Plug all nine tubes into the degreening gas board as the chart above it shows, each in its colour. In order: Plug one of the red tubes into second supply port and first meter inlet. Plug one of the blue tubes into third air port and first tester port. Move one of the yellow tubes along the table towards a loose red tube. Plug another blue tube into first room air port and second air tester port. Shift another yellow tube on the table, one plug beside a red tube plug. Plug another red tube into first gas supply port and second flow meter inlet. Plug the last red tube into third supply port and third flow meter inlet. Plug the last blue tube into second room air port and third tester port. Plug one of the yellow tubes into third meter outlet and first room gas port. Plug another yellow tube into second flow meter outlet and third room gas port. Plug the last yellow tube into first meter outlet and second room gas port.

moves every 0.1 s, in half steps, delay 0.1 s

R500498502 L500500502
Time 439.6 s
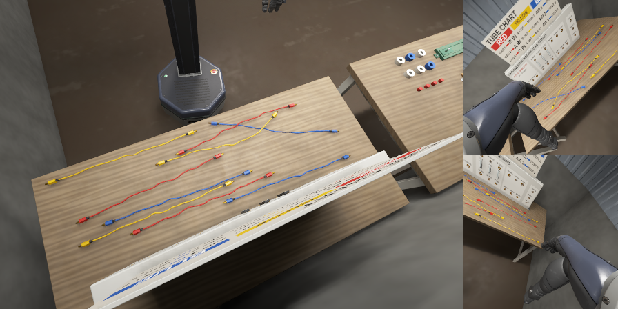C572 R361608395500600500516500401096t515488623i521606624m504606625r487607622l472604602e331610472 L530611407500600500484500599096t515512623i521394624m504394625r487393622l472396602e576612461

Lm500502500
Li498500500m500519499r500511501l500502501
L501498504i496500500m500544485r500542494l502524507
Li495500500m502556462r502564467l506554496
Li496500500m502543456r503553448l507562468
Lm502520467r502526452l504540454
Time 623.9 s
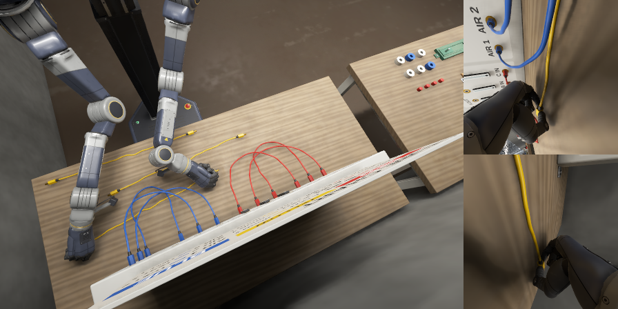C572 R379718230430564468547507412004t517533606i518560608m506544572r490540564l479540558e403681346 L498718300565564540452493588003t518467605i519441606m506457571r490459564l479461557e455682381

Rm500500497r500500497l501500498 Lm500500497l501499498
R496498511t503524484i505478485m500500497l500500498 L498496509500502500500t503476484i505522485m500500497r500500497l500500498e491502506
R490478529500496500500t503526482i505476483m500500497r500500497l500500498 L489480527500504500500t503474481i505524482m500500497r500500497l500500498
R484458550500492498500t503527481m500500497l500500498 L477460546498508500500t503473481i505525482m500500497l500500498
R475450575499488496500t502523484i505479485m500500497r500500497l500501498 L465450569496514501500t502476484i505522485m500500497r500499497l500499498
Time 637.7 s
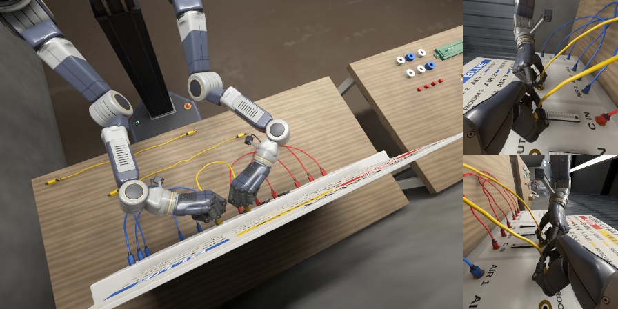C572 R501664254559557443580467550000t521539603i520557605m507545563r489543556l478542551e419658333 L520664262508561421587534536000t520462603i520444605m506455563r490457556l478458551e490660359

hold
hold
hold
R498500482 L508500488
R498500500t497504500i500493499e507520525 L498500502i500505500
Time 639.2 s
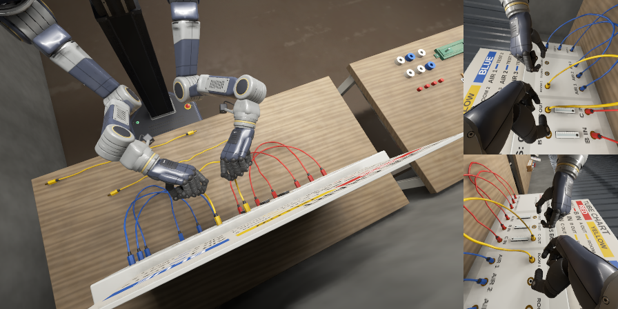C572 R481653268530562428595472515013t517528606i517568608m507544574r490540566l479539559e418674352 L517654285538566435568528568013t517473606i517432608m506456574r490460566l478461558e474674368

R419510513504536509500e486524532 L504518558509464496500l501500501
R419512513504536507500 L502530559509464496500
R421518515504536507500 L504542558509464496500e468536554
R421522513504536509500 L506552558509464496500
R421528513504536509500 L504562558508464498500
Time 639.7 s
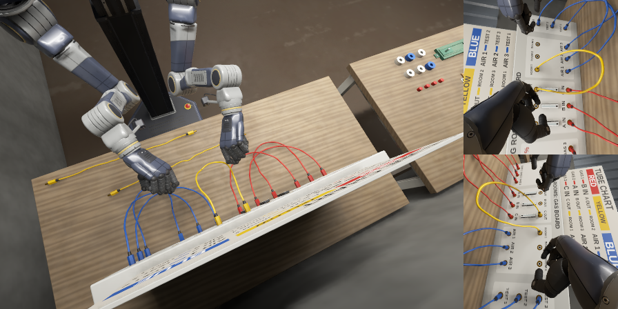C572 R458657271500566425596479481012t517528606i517566608m507544574r490540566l479539559e414681361 L520662302559569458541519589012t517472606i517434608m506456574r490460566l479461559e466684381

R423532514504536509500 L504568558508464498500
R423538514504536507500 L506564558509464496500
R421544515504536507500 L504560558509464496500
R421554513504536509500 L504556556507466496500
R423562512504536509500 L506550556507466496500
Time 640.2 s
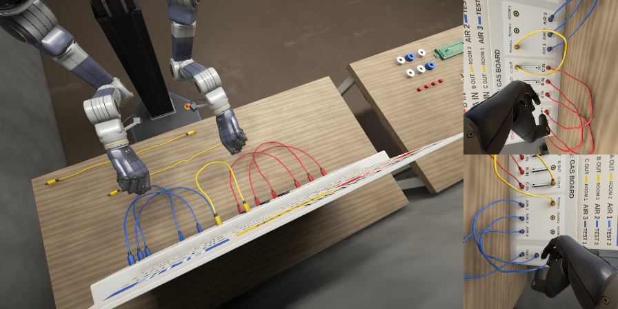C572 R435668275470568433585487449012t517528606i517566608m507544574r490540566l479539559e405688369 L522680319571569486509511599012t517472606i517434608m506456574r490460566l479461559e463693404

R425568512504536507500 L506542556510464498500
R427572511504534507500 L503538554510464498500
R427574511504532507500 L503536554507466496500
R431576511504532507500 L507538552507466496500
R442580508504532507500 L511548543508466498500
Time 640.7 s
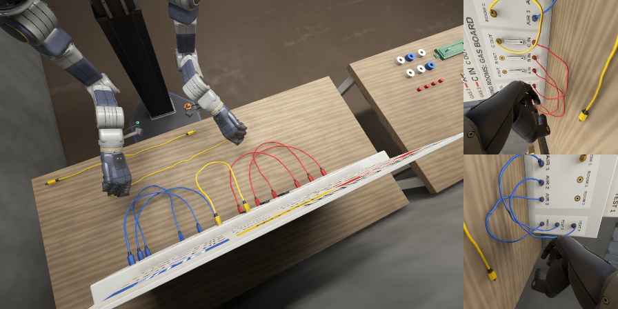C572 R413688278445566449565495424012t517528606i517566608m507544574r490540566l479539559e389694377 L524692335573566515476504597012t517472606i517434608m506456574r490460566l479461559e467695418

R456580503504532507500 L512558530508470498500
R471566498501526506500 L512556518506476499500
R483546497501516504500 L510546510504482499500
R492524500500508502500 L505524505
L500506502
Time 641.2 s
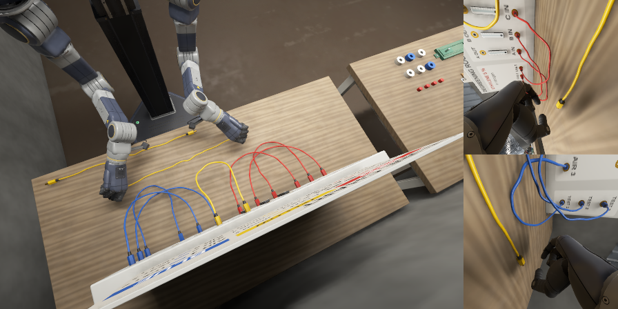C572 R404706279432564465546500411012t517528606i517566608m507544574r490540566l479539559e383695380 L527706342568564535454500589012t517472606i517434608m506456574r490460566l479461559e468695420

hold
hold
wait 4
R500500500
hold
hold
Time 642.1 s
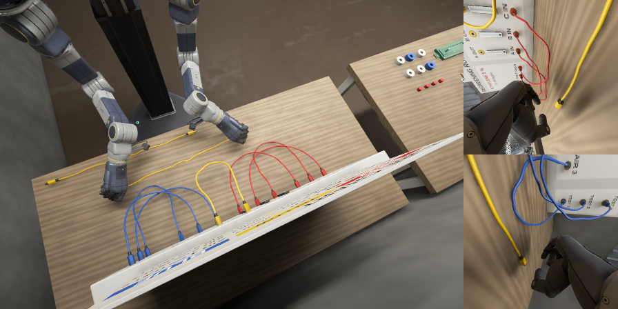C572 R404706279432564465545499411012t517528606i517566608m507544574r490540566l479539559e383695380 L527706342568564535455500589012t517472606i517434608m506456574r490460566l479461559e468695420

hold
R499526504507496503500 L498528500505510503500
R499552506513494505500 L500554498509520504500
R499554504511494504500 L500556498509516504500
R500542502504496501500t500503500i500496500 L500544500505508503500t500497500i500504500
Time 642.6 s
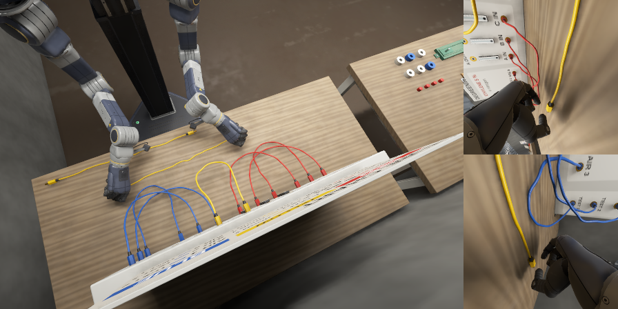C572 R404713279431564467548506412012t517528606i517566608m507544574r490540566l479539559e382695380 L527713341570564532463495593012t517472606i517434608m506456574r490460566l479461559e470695423

R498524502t500504500i500495500 L498524500t500496500i501505500
R498508502i501495500 L498508502500502500500t500496500i501505500
R498504502t500503500i501495500 L498504502t500497500i501505500
R498506502i501495500 Lt500498500i500505500
Rt500502500i501495500 L500506502t500498500i500505500
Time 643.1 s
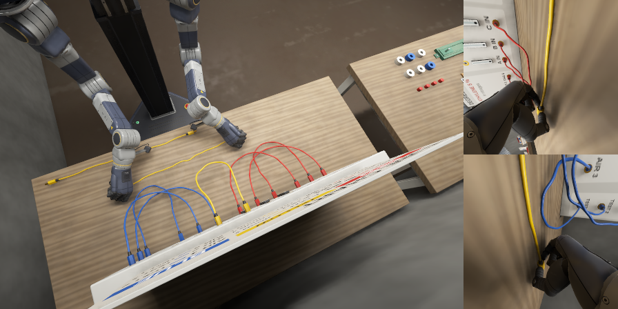C572 R404718279431564466549506413006t517532606i518562608m507544574r490540566l479539559e381695380 L527718341570564530465493594006t517468607i518438608m506456574r490460566l479461559e471695425

Rt500498500i500495500 Lt500501500i500501500
Rt501502499i501496498r500500499 Lt501494496i501507496m500500499r500500498l500500499
Rt501511495i502489494m500500498r500500497l500500498 Lt502486492i503514491m500500497r500500497l500500497
Rt503519490i504483489m500500497 Lt503480488i504519487
Rt503520488i504482488m500500497r500500497l501500497 Lt503481489i504519488m500500497r500500497
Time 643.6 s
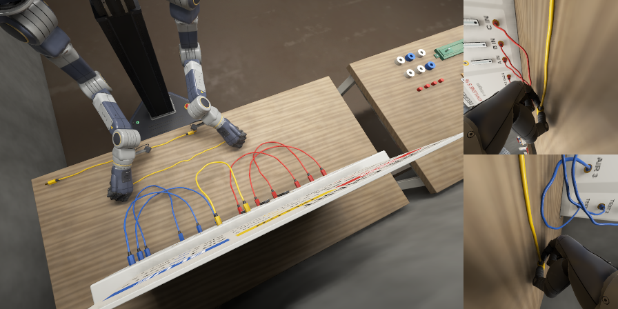C572 R404718279431565466549506413003t518533606i518559607m507544573r491540565l479539559e381695380 L527718341570564530465494594003t517467606i518440607m506456572r490460564l479461558e471695425

Rt502520488i504481489m500500497r499500497 Lt502481489i504519489m500500497r500500497l501499498
R496496509502498502500t503525483i505477484m500500497l501500497 L494496509t503476484i505523485m500500497l501499498
R493474524502494502500t503526482i505476483m500500497r500500497 L486472521500506500500t503475483i505524484m500500497r500500497l501499498
R492448532500488500500i506475482m500500497l500500498 L483446526500514500500t503474482i506524483m500500497l500500498
R498430527498476498500t502522485i504479486m500500497r500501497l500500498 L482432520500524500500t502477485i505521486m500500497r500499497l500500498
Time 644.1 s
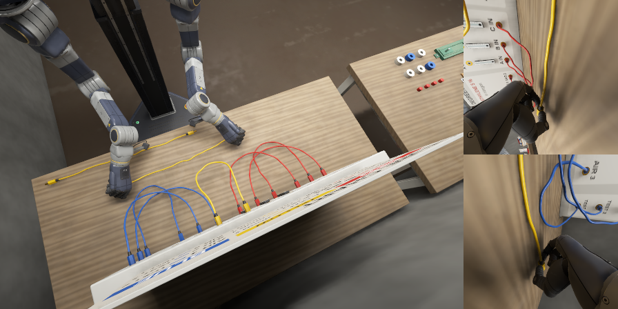C572 R403714282432565465552507415002t518534607i519559608m507544568r490540561l479539555e379695381 L526714343571564528469493595002t519466607i519442608m507456568r490460560l479460554e472695428

R505424515500468498500t501518488i503482488m500500497l500500498 L487426507498532500500t501481488i504517489m500500497l500500498
R518420500500466498500t501514491i503486491m500500497r500501497l500501498 L496420489498536500500t500486491i503514492m500500497r500499497l500499498
R529418490500466498500m500500497r500501497l500501498 L503416475498536500500i503513492m500500497l500499498
R537412484500466498500m500501498e567496480 L507412466498536500500t500484490i503515491m500499498r500499498
R543408481500466498500r499501499l500501499 L508408461500536500500t501481487i504518488l500499499
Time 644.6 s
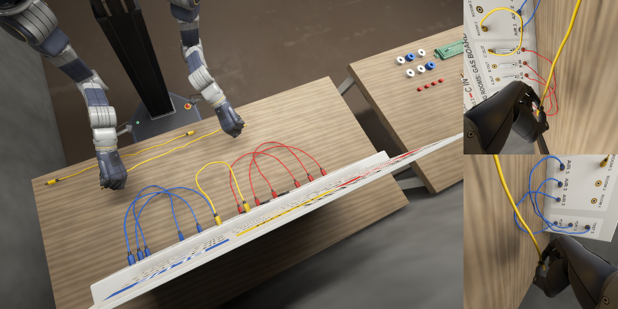C572 R408692283447565446575506434002t518534607i518559608m507544563r490542557l479540552e377695382 L524692340576565503500495600002t518466607i518442608m507456563r490459557l478459551e473695430

R545408482500466498500t502517489i504483489r499502499 L508408460500536500500t502478485i505520486r499499499e448492370
R543406481498466498500t502520487i504481487l500501500 L508408460498536500500t503476483i505522483r499499499
R545406480498466500500t502523484i505479485l500501500 L507408458498536500500t504474481i506524481
R547412480500466500500t503525482i506477483 L511412457498536498500t504473480i506525480r500499500
R551424479500464498500t503527480i506475480 L511424455498538498500
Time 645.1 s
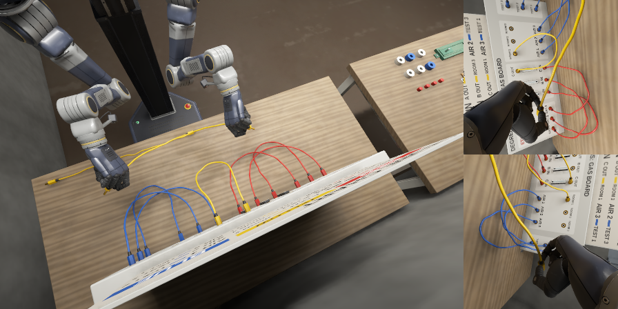C572 R422667276469566431592504462002t518534607i518559608m507545563r490543556l478541551e402689369 L526667327572566477533497594003t518466607i518442608m507455562r490457555l478458551e462690394

R553438479500464498500 L508436451498538500500
R557454478500464498500 L507452447498536500500e534444419
R561470477499464496500t503527479 L509470445498536500500e532452440
R562486475499464496500 L506486441498538500500e532462458
R564496474498466498500t502525482i505477483 L505496438498538500500t502474480i506524481
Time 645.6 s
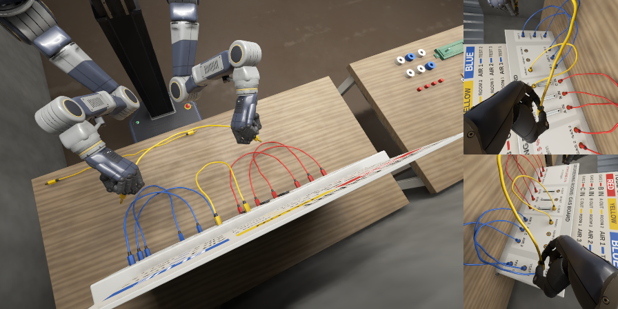C572 R440654269496566425600502496002t518535607i518559608m507545563r490543556l478542551e416677353 L529654311559565452564498576002t519466607i518442608m507455563r490457556l478458551e470675369

R566502474498466498500t503527479i506475480 L507502437498536500500
R567508468499464496500t502524482i505476483e512472471 L508506433498536500500t502473479i506525480
R566516455499466496500t503527479i506475480e513466465 L515514423498536500500
R564524444499470496500e506464460 L519524416498532500500
R554534437500476498500e499466457 L521534416498522500500
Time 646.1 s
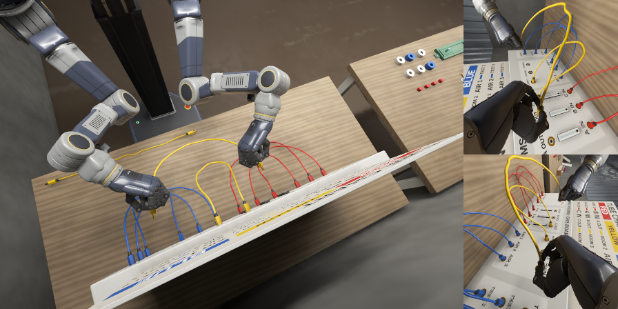C572 R460656258521565427596500528002t518535607i518559608m507545563r490543556l478542551e419669344 L531656290538565434587499549002t519466607i518442608m507455563r490457556l478458551e481666361

R541536440500484498500e496468460 L521536426498514500500
R527530451500492498500 L517528445498510500500
R514518468498496498500 L511518467498506498500
R504508489 L503508487
Rt502524482i505477483m500500499 Lt501476482i505523483
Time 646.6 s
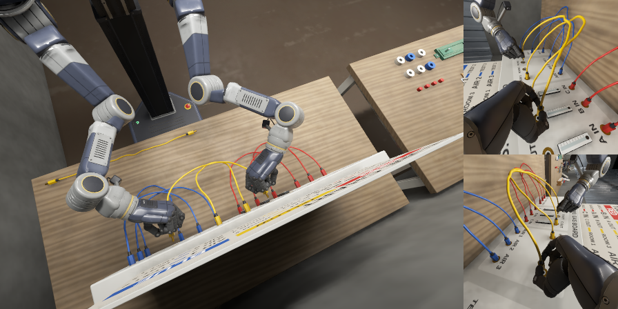C572 R469664245530565430592499539002t518535607i518559608m507545563r490543556l478542551e418662335 L536664273530564429592500539002t519466607i518442608m507455563r490457556l478458551e489658358

R498500502500500500500t501521485i504480486m500501498r500501499l500501499 L496498503t500479485i504520486m500499498r500499499l500500499
Rt500517489i503484490r500501498 Lt499483489i503516490r500499498l500499499
Rt500513491i502487492r500501499 Lt499487491i502513492l500500499
Lm500500501r499500500
Rt501513492m500500501r500500501
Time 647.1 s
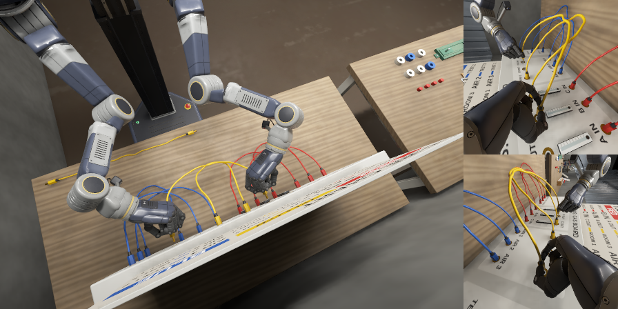C572 R469664245530564430592499539003t517534606i519559609m507546561r490544555l478543550e418662335 L536664273530564429592500539002t517465606i522442609m507454561r490456554l478457549e489658358

hold
Lt504489495i496511493r500500501l501500501
hold
hold
Lt505489494i496512492
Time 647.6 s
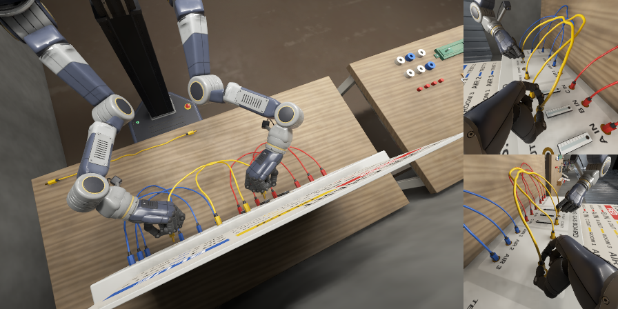C572 R469664245530564430592500539003t517534606i518559608m507546562r490544555l478543550e418662335 L536664273530564429592500539000t515464605i525443608m507454562r490456556l478458550e489658358

hold
hold
hold
hold
hold
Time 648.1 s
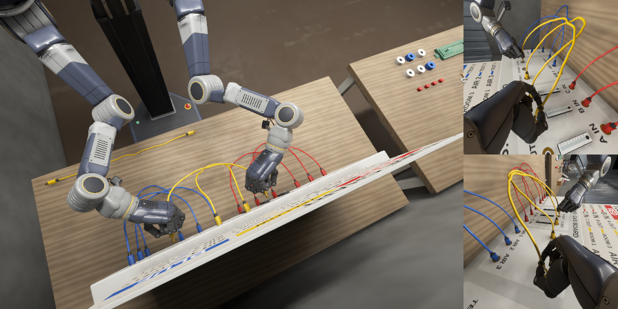C572 R469664245530564430592500539003t517534606i518559608m507546562r490544555l478543550e418662335 L536664273530564429592500539002t517465606i521442608m507454562r490456556l478458550e489658358

hold
hold
hold
Lt504487493
hold
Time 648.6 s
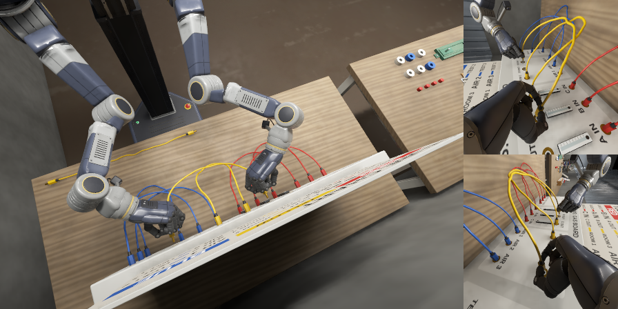C572 R469664245530564430592500539003t517534606i518559608m507546562r490544555l478543550e418662335 L536664273530564429592500539003t517466606i520442608m507454562r490456556l478458550e489658358

hold
R500496500 L502502498
R504494497 L507506492
L505504493
R500498498
